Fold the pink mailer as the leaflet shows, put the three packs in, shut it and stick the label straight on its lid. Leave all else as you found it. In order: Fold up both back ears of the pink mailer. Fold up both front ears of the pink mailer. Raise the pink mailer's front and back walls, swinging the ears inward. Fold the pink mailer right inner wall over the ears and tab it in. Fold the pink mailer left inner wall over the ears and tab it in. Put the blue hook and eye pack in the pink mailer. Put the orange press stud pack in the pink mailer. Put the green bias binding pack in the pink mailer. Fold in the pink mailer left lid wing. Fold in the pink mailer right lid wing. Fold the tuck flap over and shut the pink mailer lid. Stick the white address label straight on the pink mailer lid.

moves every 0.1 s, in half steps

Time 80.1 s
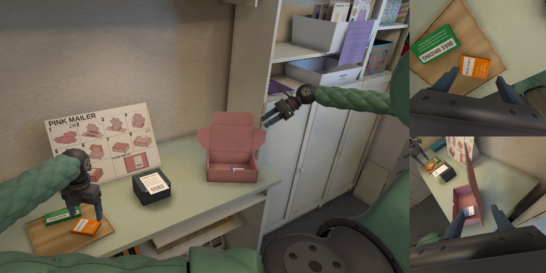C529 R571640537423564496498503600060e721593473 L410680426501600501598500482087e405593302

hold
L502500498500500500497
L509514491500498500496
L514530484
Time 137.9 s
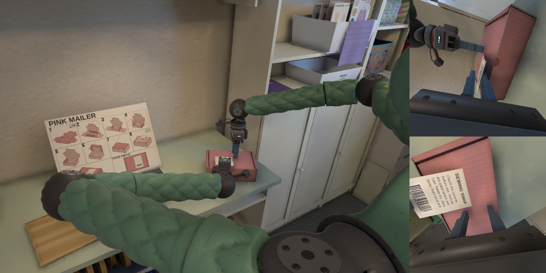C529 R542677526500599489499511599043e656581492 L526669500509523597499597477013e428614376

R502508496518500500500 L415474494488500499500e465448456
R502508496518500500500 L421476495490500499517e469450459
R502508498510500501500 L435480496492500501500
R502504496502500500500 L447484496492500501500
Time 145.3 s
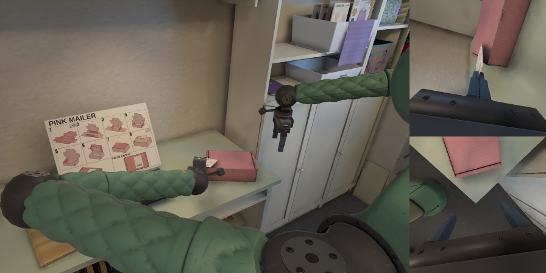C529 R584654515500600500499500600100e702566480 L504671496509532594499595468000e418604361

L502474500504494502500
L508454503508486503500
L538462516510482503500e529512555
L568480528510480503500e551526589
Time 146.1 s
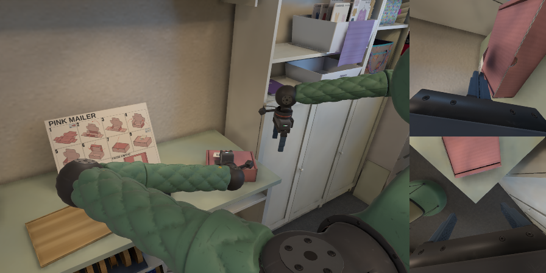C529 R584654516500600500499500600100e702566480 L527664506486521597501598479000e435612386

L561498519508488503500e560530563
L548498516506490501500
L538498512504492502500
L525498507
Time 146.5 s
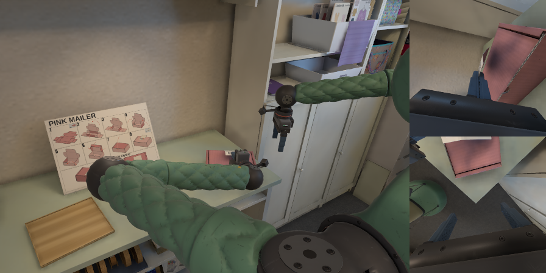C529 R584654515500600500499500600100e702566480 L538665510478516596500599484000e446617397

L512496503502498500500
L502496500
hold
hold
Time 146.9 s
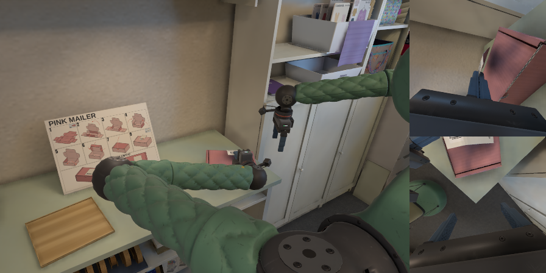C529 R584654515500600500499500600100e702566480 L540665511478515596501599484000e448618399

R478504505496500500487 L502510496
R457510513494500501466e439508525 L504524496
R436518520490500499500e417512532 L502530498
R422522525488500499460e402524536 L500528496
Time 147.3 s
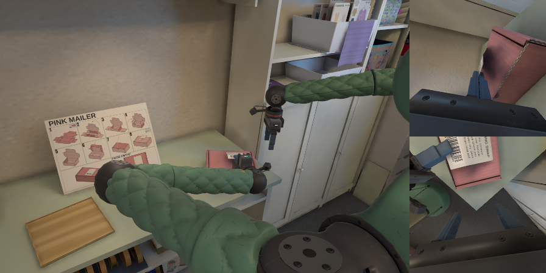C529 R574657519500600494499506600068e692567484 L541670511477515596501599484000e449621399

R420524526490500499467e403526532 L499526494
R424520523490500501472e405528527 L501520494
R432518518492500501500 L504510496
R435518516494500501496
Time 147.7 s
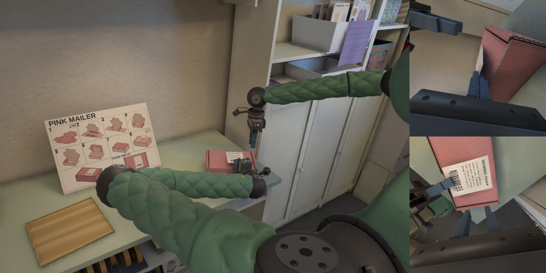C529 R558663525500599486499514599028e674571489 L541674511478515596501599484000e450624399

R439520509496500500500
R444524501498500500500
R449524496e433528510
R457522495e440522507
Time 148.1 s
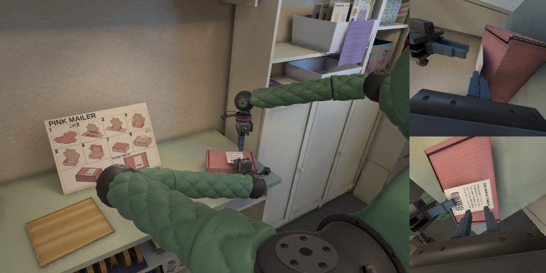C529 R546669525500599484499516599028e661576491 L541674511478515596501599484000e450624399

R469524494e450526506
R479526494e460530505
R488526497e468530504
R496522498e476526503
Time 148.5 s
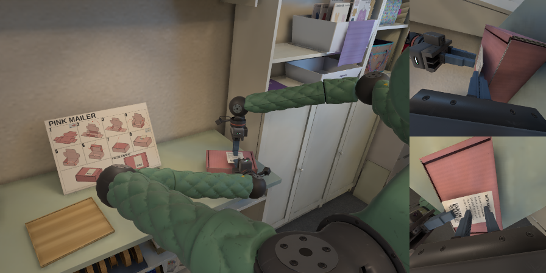C529 R542675525500599484499516599028e655579492 L541674511478515596501599484000e450624399

R500518498
R500512496
hold
hold
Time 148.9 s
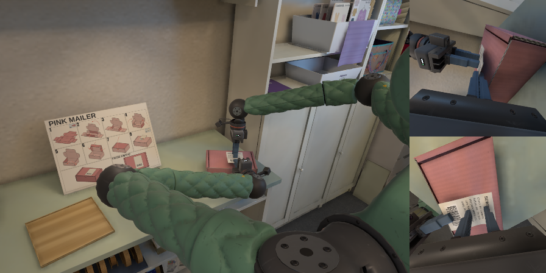C529 R542677525500599485499515599028e655580492 L541674511478515596500599484000e450624399

R500502498 L498492496500500500513
L498488496
L498488496
L499492494e502498504
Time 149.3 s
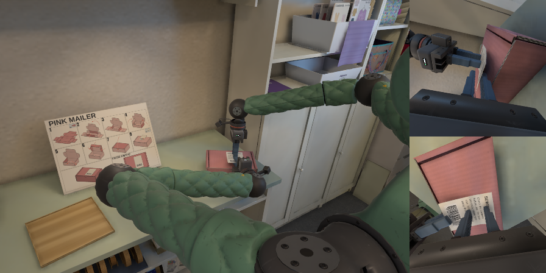C529 R542677525500599485499515599028e655580492 L541673511478515596500599484013e449623399

L502494482e500500500
L505494471e495504495
L504494465e495506493
L502496466e495506493
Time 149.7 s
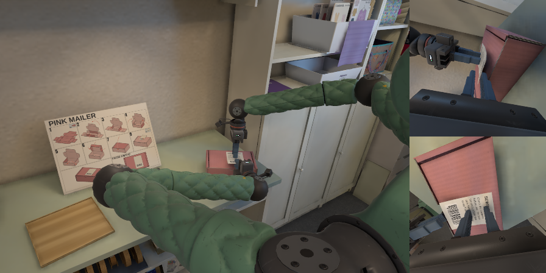C529 R542677525500599485499515599028e655580492 L542673505478515596500599484013e448623398

R500506496508500501500 L502496470e495506493
R500510496518500500500 L501496476e495508493
R502510498522500499500 L500494484e498504496
R502512496520498500500
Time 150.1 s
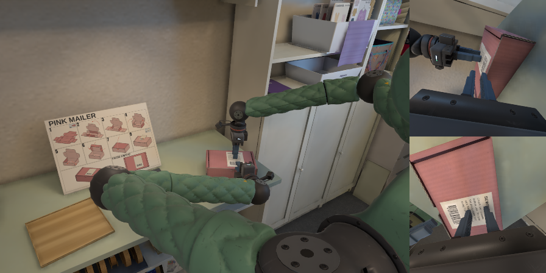C529 R542678525500600498499502600028e655577492 L542672500478515596500599484013e447623396

R502510496512498501500
hold
hold
hold
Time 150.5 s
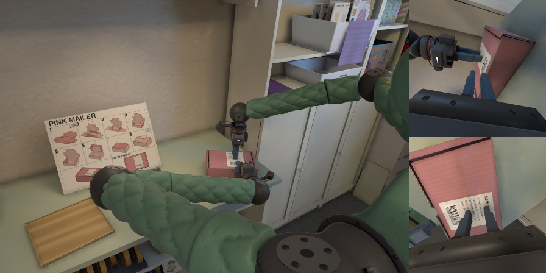C529 R542678525499600502498498600028e656576492 L542672501478515596500599484013e447623396

R500500498 L487484491
R502492496 L470470485500500500504
R501484490 L446464484e460474465
R500478480 L428464486500500500509e450468454
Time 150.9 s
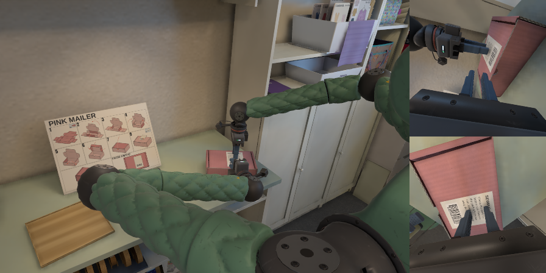C529 R542676524499600501498499600028e657576492 L533667499477516596500599484022e441620391

R499482458504500500500 L416466490e449466448
R501494441506500499500 L413470494502500500504e453470447
R501506456 L421476495e458472451
R500516480 L431480496500500500504
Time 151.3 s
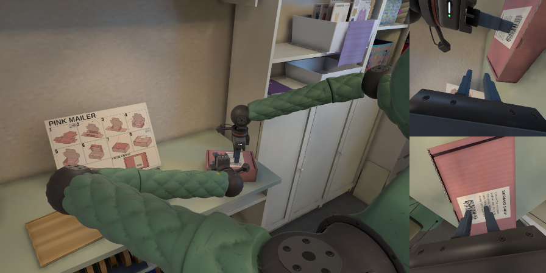C529 R542676515500600504498496600028e658573491 L515661497478515596501599485030e430612379

R500520496 L442482501
R502516500 L452486500
R502508498 L466488498
L475490497e493494489
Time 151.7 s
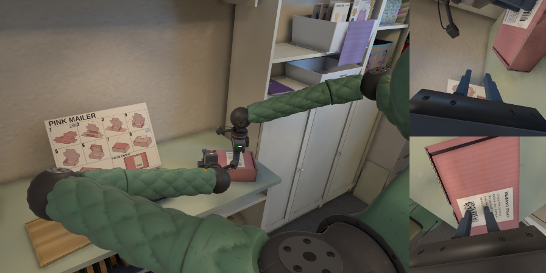C529 R542678515500600504498496600028e658574491 L505659497478515596501599484030e424609371

Re484508502 L488494497e498494498
hold
hold
L502498500
hold
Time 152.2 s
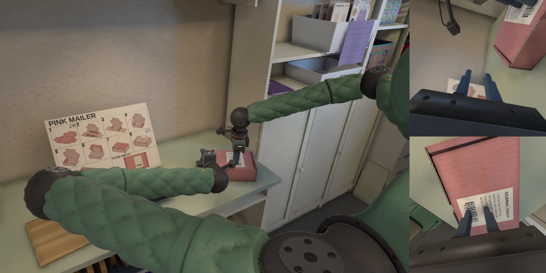C529 R542678515500600504498496600028e657574491 L504659497477515596501599484030e424607370

hold
hold
L502498500
hold
L502496500
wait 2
R502504498 L502498498500500500517
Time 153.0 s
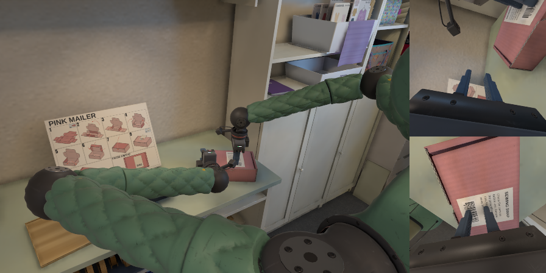C529 R542678515500600504498496600028e657574491 L504658498477515596501599484030e424607371

R502500498 L502498498500500500535
R502496498
R502492498 L502496498500500500540
R502488498 L502496498500500500520
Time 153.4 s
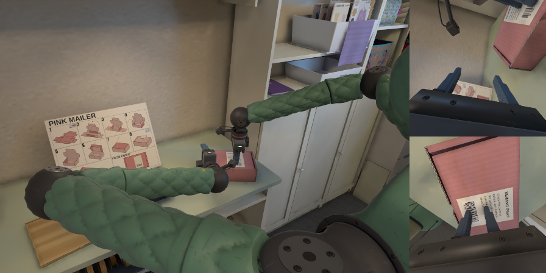C529 R542678515500600504498496600028e657573491 L504659498477516596501599484081e424607371

R500484498 L502496498500500500519
R500470498
R506456499502500500512
R530448498
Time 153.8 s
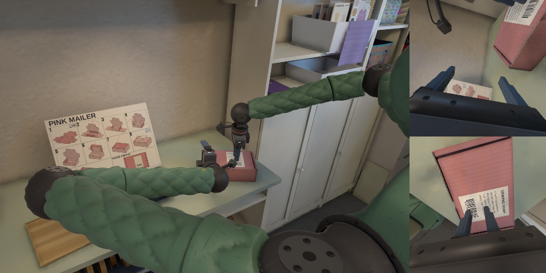C529 R542672515500600504498496600028e659571491 L505659498478516596501599484100e424607371

R558448497500500500529e547480492
R579452501e567480488
R589464500498500500517e573492487
R593470501e577498485
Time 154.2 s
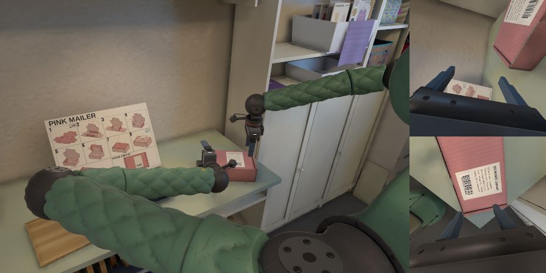C529 R558663515499600504498496600074e676565488 L505658498478516596501599484100e424607371

R587470500500500500513e571498484
R580472499e564500482
R570474500500502500508e554502483
R558478499e541506487
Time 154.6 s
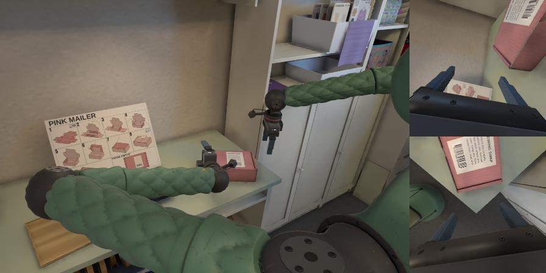C529 R575657516499600504499496600095e694563483 L505659498477516596501599484100e424608371

R546482499500500498505e529504491
R534486498e517504494
R524488497e510504497
R514492496
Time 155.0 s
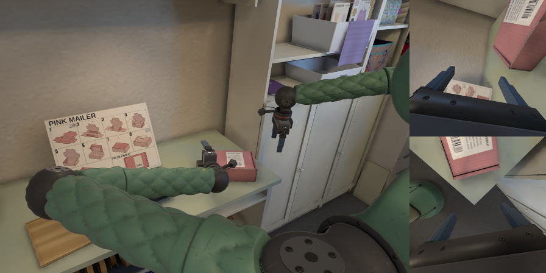C529 R584654516499600504499496600100e701563479 L505659498477516596501599484100e424608371

R504496498
hold
hold
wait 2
L498496496
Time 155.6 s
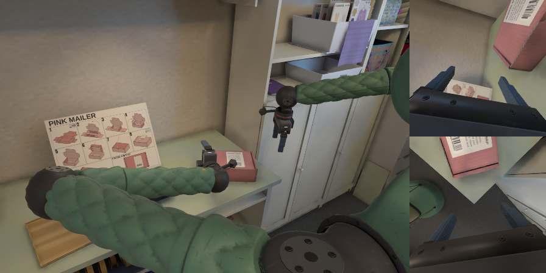C529 R585654516500600504499496600100e702563479 L505659498477516596501599484100e424608371

hold
L498498496
L500498496
hold
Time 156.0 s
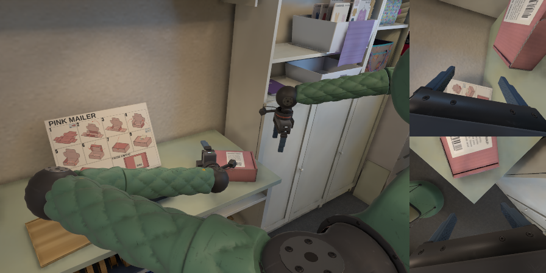C529 R584654516500600504499496600100e702563479 L504659498477516596501599484100e424608370

hold
hold
hold
hold
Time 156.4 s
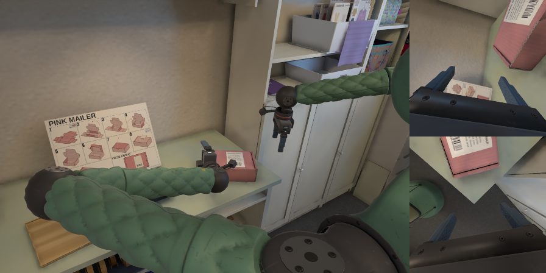C529 R584654516500600504499496600100e702563479 L505659498477516596501599484100e424608370

hold
hold
hold
hold
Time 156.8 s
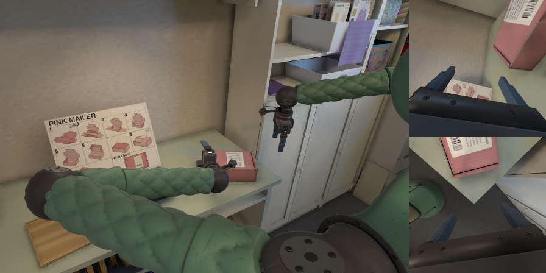C529 R584654516500600504499496600100e702563479 L505659498477516596501599484100e424608370

done
